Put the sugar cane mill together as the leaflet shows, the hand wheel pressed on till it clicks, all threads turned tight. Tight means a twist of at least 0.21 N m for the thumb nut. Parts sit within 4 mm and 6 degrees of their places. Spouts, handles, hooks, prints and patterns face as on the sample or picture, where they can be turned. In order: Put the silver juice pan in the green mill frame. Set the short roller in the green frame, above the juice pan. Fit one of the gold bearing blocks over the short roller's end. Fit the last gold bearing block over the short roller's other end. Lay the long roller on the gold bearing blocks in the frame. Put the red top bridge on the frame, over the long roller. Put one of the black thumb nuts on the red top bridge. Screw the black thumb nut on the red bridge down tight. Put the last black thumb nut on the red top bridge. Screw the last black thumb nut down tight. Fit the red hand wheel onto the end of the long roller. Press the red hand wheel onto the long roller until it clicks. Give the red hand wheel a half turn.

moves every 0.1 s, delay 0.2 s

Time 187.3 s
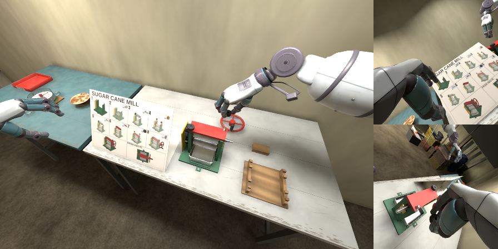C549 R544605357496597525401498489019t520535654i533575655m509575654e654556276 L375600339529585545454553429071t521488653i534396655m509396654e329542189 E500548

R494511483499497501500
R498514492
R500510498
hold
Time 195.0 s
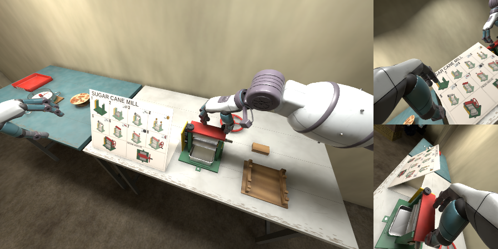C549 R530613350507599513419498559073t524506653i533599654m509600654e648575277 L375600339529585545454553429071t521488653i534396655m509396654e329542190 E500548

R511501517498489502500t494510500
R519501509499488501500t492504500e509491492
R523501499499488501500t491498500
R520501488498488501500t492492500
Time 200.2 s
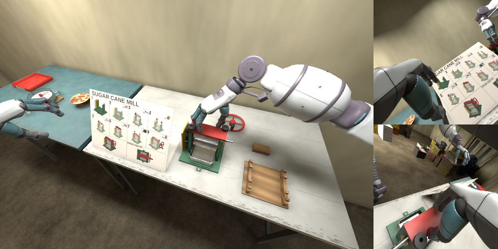C550 R528614351498600499401498483059t522519653i533599654m509599654e638577289 L375600339529585545454553429071t521488653i534396655m509396654e329542189 E500548

R536501482e526491471
R525501483
hold
R500500500
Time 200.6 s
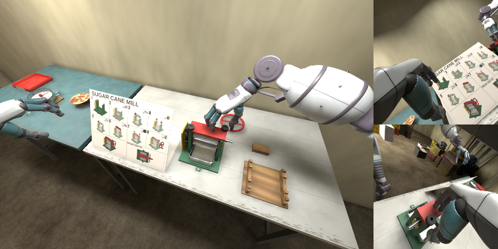C549 R541615347498600500401498483062t521517653i533599654m509599654e647573280 L375600339529585545454553429071t521488653i534396655m509396654e329542189 E500548

hold
hold
hold
hold
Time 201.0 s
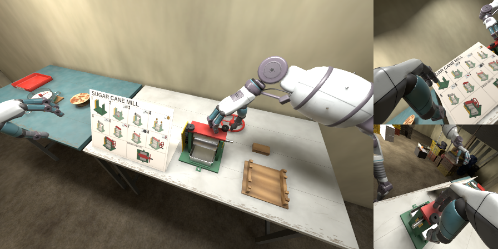C550 R541615347498600500401498483062t521517653i533599654m509599654e647573279 L375600339529585545454553429071t521488653i534396655m509396654e329542189 E500548

R501499499
hold
hold
hold
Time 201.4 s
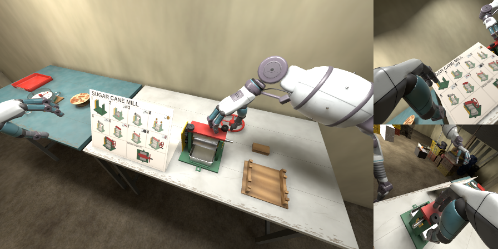C549 R541614347498600500401498483062t521517653i533599654m509599654e647573280 L375600339529585545454553429071t521488653i534396655m509396654e329542189 E500548

hold
Rt500502500i500499500m500499500
Rt500505500i500495500m500495500
Rt500509500i500492500m500492500
Rt500511500i500490500m500490500
Rt500511500i500489500m500489500
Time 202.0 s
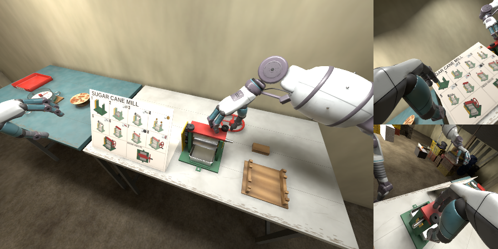C549 R541614347498600500401498483053t522521653i533595655m509595654e647573280 L375600339529585545454553429071t521488653i534396655m509396654e329542189 E500548

Rt500510500i500489500m500489500
Rt500509500i500489500m500489500
Rt500509500i500490500m500490500
Rt500505500i500495500m500495500
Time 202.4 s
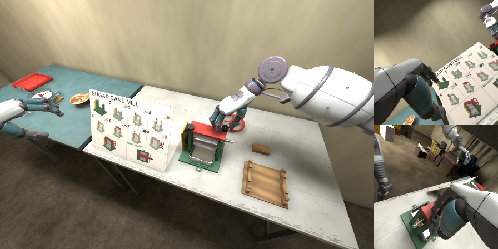C549 R541614347498600500401498483030t522532653i533583655m509583655e647573280 L375600339529585545454553429071t521488653i534396655m509396654e329542189 E500548

Rt500503499i500498499m500499499
Rt501516495i499493497m499493496
Rt503529490i498487495m499487494
R500500500500501500500t503533487i498484494m499485493
R499500500500508500500t503533487i497483494m499484493
